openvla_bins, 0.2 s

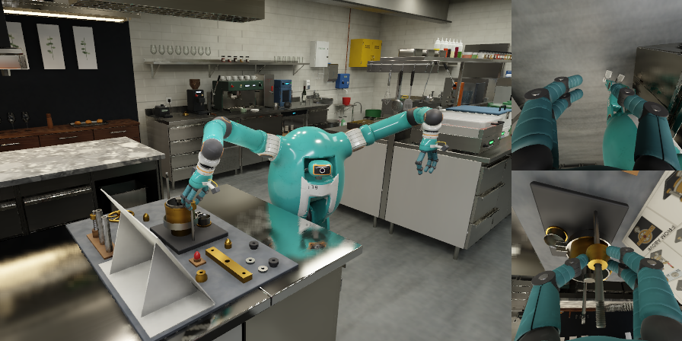R -227 117 1214, -36 79 49, -56 24 -79, 24, tips 0 -20 145, 12 21 146, -12 21 146. L 746 -1 1492, 0 95 30, -86 16 -49, 40, tips 0 29 145, 12 -28 146, -12 -28 146. Base. Camera 658, 0 -95 -30

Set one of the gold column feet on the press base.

128 156 137 128 128 128 18 128 128 128 128 128 128 128 128 128 128 128 128 128 128 128 81 128 128 128 128 128 128 128 128 128 128 128 128
